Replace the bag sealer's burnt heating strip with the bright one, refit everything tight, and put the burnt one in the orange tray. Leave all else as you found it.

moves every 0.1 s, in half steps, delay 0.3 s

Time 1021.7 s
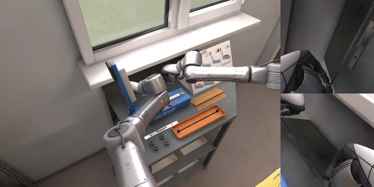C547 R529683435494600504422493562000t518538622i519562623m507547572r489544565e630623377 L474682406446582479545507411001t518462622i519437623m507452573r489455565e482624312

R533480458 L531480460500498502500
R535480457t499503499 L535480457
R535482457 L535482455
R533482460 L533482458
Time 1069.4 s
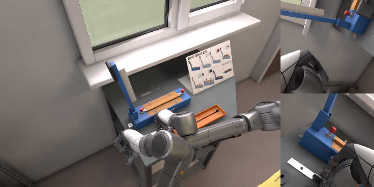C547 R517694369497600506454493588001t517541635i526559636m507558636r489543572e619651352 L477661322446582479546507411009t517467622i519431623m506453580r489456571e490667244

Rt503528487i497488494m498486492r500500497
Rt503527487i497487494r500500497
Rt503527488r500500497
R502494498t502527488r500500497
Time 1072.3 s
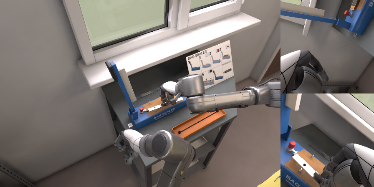C547 R524674393496600502440496580000t517543634i524558635m507555635r489546560e629635368 L477661323446582479546507411009t517467622i519431623m506453580r489456571e490667244

R500508498500498500500t494527488
R500510498t494527488
R500510498t494527488i498487495e500500500
R500512496t494527488m500489494
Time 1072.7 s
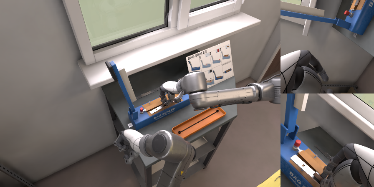C547 R524675393496600501435496576000t517543634i524558635m506556635r489546560e631634369 L477661323446582479546507411009t517467622i519431623m506453580r489456571e490667244

R500514498t494527487
R502518498t494527487m499490495
Rt494527487m498492496
Rt503528488m498488494
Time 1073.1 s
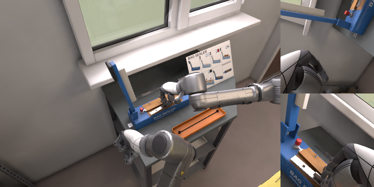C547 R524676393495600502435496576000t517543634i524557635m508555635r489546560e631634369 L477661322446582479546507411009t517467622i519431623m506453580r489456571e490667244

Rt503528488
Rt503528488
R502516496t503528488
R502508496t503528488
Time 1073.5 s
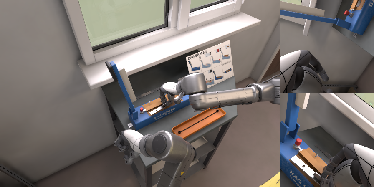C547 R524676393495600502435496576000t517543634i525557635m509555634r489546560e631634369 L477661322446582479546507411009t517467622i519431623m506453580r489456571e490667244

R502500496t503528488
R500492496t503528487
R500486496t503528487
Rt503528487m496487493
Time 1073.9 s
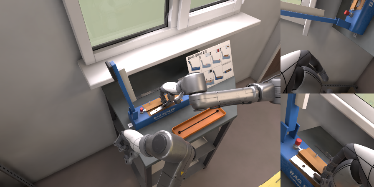C547 R524675393496600501435496576000t517543634i525557635m509555635r489546560e631634369 L477661323446582478546507411009t517467622i519431623m506453580r489456571e490667244

R502492498t503528487
Rt503528487
Rt503528487i498487494
R500498498500502500500t503528487
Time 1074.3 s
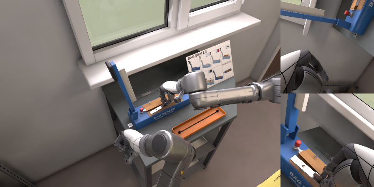C547 R524674393496600501435496576000t517543634i525558635m505555635r489546560e631633369 L477661323446582479546507411009t517467622i519431623m506453580r489456571e490667244

R500498496504510502500t503528487m502487492
R500498496506516502500t502528487
R500500496506512502500t502528487
R500502498t502528487m504487492
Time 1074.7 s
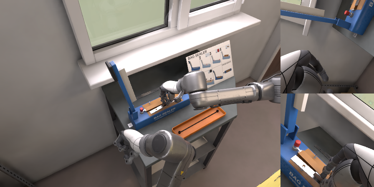C547 R524674393495600502437495578000t517543634i525558635m503555635r489546560e631634369 L477661323446582478546507411009t517467622i519431623m506453580r489456571e490667244

R500508498t502528487
R500510498t501528488i497486494m503486492
R500510496t501528488
R500510496t501528488m501487493
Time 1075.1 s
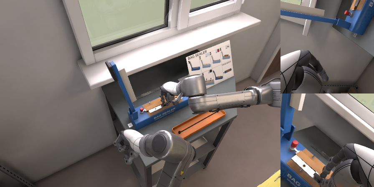C547 R524675393495600505442493581000t517543634i526558635m502554634r489546560e630636367 L477661323446582479546507411009t517467622i519431623m506453580r489456571e490667244

R500508498t501528487m498489494
R500508498t501528487m497491495
Rt501528487m498490494
Rt501528487m500487492
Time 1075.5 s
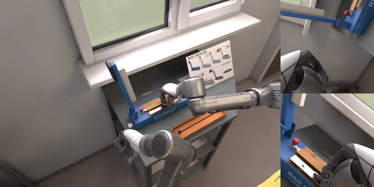C547 R524677393495600505442493581000t517543634i526557635m506555635r489546560e630637366 L477661323446582479546507411009t517467622i519431623m506453580r489456571e490667244

Rt501528487m499488493
Rt501528487i496486493
R500498498t500521491i496489495m500491495
R500502498t500507498i499496499m500497499
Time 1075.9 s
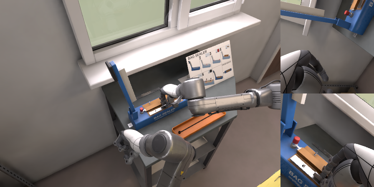C547 R524678393495600505442493581000t517543634i526557635m506555635r489546560e630638366 L477661323446582479546507411009t517467622i519431623m506453580r489456571e490667244

R500504498t500499500i501500500m500501500
Ri501501500e498494506
hold
R500494498t500500499i500501500m500501500
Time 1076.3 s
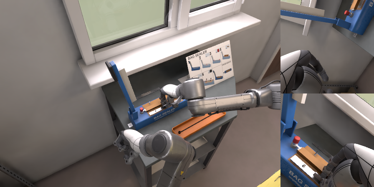C547 R524679393495600505442493581000t517541635i527558635m506556635r489546560e630638366 L477661323446582479546507411009t517467622i519431623m506453580r489456571e490667244

R500486498t500498500i500503500m500503500
R500480498t499494500i500507500m500508500r500499503
R500476498t499495500i499505500r500498506
R496468502t500497500r500498508
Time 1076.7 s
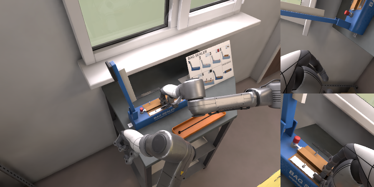C547 R524677393495600505442493581004t517539634i527561635m506559635r489546560e630637367 L477661323446582478546507411009t517467622i519431623m506453580r489456571e490667244

R491464511500502500500r500498507
R482476525500504498500t500501500r500499505
R473492540500504498500
R460508555500506500500
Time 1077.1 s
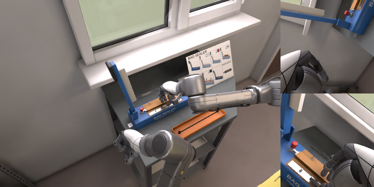C547 R523672394495600505442493581014t516535634i526565635m506565635r489544568e629635369 L477661323446582479546507411009t517467622i519431623m506453580r489456571e490667244

R453522567502508500500e445494512
R449532574502508500500e437494510
R449538576502508500500e432494509
R451538572502508502500
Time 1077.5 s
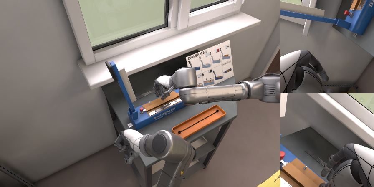C547 R515673406496600505445494584013t516536634i526565635m506565635r489543571e620633372 L477661323446582479546507411009t517467622i519431623m506453580r489456571e490667244

R452534565502508502500
R460528555
R469524544502504500500
R480520529504504500500
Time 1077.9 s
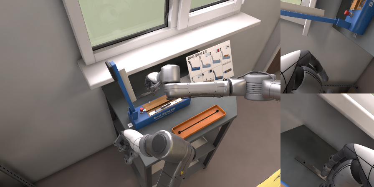C547 R504682422496600505451494587013t516536634i526565635m506565635r489543571e605632373 L477661323446582479546507411009t517467622i519431623m506453580r489456571e490667244

R487516519
R495514510502502502500
R496510504
R498506500
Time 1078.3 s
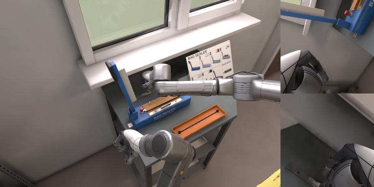C547 R500687429497600506452493588013t516536634i526565635m506565635r489543571e597631372 L477661323446582479546507411009t517467622i519431623m506453580r489456571e490667244

hold
hold
hold
R504510498
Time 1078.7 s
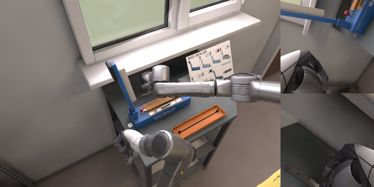C547 R499688429496600506453493588013t516536634i526565635m506565635r489543571e596632371 L477661322446582479546507411009t517467622i519431623m506453580r489456571e490667244

R504520498500498500500
R502524496
R502520498
R502514498
R500506498
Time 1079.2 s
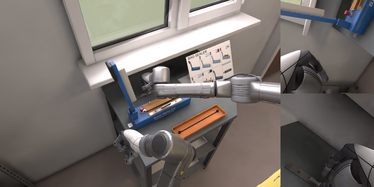C547 R499691429496600506452493587013t516536634i526565635m506565635r489543571e596633370 L477661323446582479546507411009t517467622i519431623m506453580r489456571e490667244

R500502498
hold
hold
hold
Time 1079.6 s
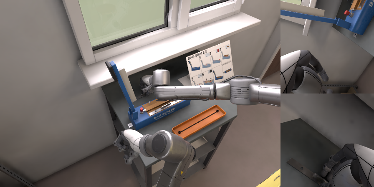C547 R499694429496600506452493587013t516536634i526565635m506565635r489543571e595634369 L477661323446582479546507411009t517467622i519431623m506453580r489456571e490667244

Rt501504500i500497500m500497500
Rt501505500i500495500m500495500
Rt501505500i500495500
Rt501504500i500495500m500495500
Rt501504500i500495500m500495500
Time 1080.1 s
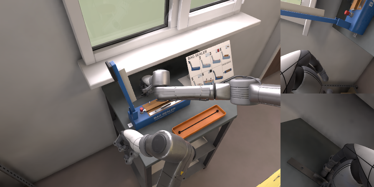C547 R500694429496600506452493587005t517540634i526562636m506561635r489543571e595634369 L477661323446582479546507411009t517467622i519431623m506453580r489456571e490667244

Rt501504500i500495500m500495500
Rt501510497i499496498m500497498r500500499
Rt502521491i497492496m500493495r500500497
Rt503529486i496488494m499489493
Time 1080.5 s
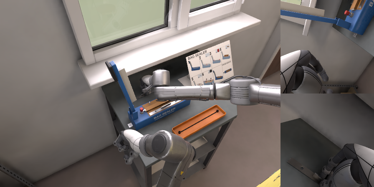C547 R499694429496600506452493587000t517541635i526558636m506558636r489543571e595634369 L477661322446582479546507411009t517467622i519431623m506453580r489456571e490667244

Rt503526487i497487494m499488493r500500497
Rt503526488i497485494m499487493r500500497
R500496498t503526488r500500497
R500490498t503526488r500501497e498490506
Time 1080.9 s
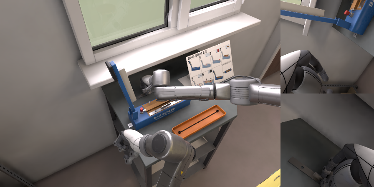C547 R500694429496600506452493587000t518544634i525558635m506558635r489543568e595634369 L477661323446582479546507411009t517467622i519431623m506453580r489456571e490667244

R500484498t503527488r500501497
R504474496t503527488r500501497
R509464489t503527488
R520454477t503527488r500501498
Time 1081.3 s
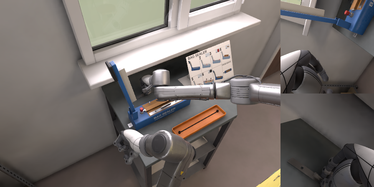C547 R499693429496600506452493587000t517544634i525558636m507557635r489544564e595633370 L477661323446582479546507411009t517467622i519431623m506453580r489456571e490667243

R533448456t503527488
R544444441t503527488r500502499
R551446432t503527488e562502504
R550454436500502498500t503527488e554500502
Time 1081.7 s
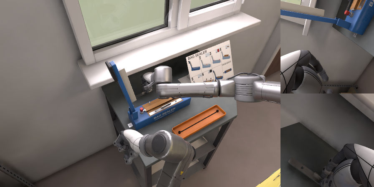C547 R503685424496600506452493587000t517544634i525558636m507557635r489545561e603632372 L477661323446582478546507411009t517467622i519431623m506453580r489456571e490667243

R542464443t502526488
R533474454t502526488
R526482466t502527488
R516494477t502527488
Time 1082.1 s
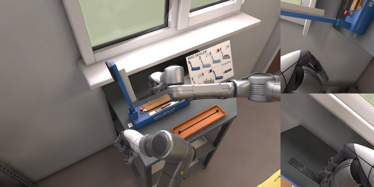C547 R514674411496600507453492588000t517544634i525558636m507557635r489547560e615634372 L477661323446582478546507411009t517467622i519431623m506453580r489456571e490667244

R509502485t502526488
R505504492t502526488
Rt502526488i497486494
Rt502527488
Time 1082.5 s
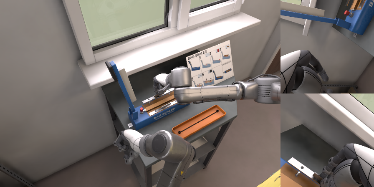C547 R517673407496600507453493588000t517544634i525558636m507557635r489547560e619635370 L477661323446582479546507411009t517467622i519431623m506453580r489456571e490667244

Rt502527488
Rt502526488
R500498498500500502500t502526488
R502502496500498506500t502526488
R502506496500496506500t502527488
